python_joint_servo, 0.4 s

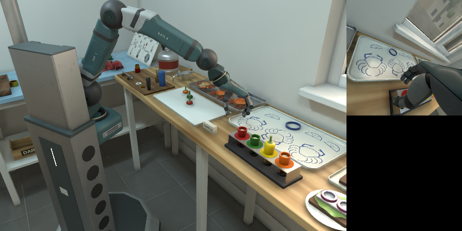R joints 70 22 100 21 0, 279 -554 119, 0 0 -100, 35 -94 0, 45, tips 15 16 124, 24 76 125, 6 77 126. Torso joints 475. Base. Camera -632 -863 605, 74 48 -46, 53 -85 -4
arm.servo_j([1.219, 0.377, 1.743, 0.371, -0.002])
arm.gripper.move(0.045)
arm.move_thumb(0.015, 0.016, 0.124)
arm.move_index(0.024, 0.076, 0.125)
arm.move_middle(0.006, 0.077, 0.126)
torso.move(0.475)
base.move(0.000, 0.000, 0.000)

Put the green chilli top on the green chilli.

arm.servo_j([1.053, 0.260, 1.945, 0.289, 0.004])
arm.gripper.move(0.046)
arm.move_middle(0.006, 0.078, 0.126)
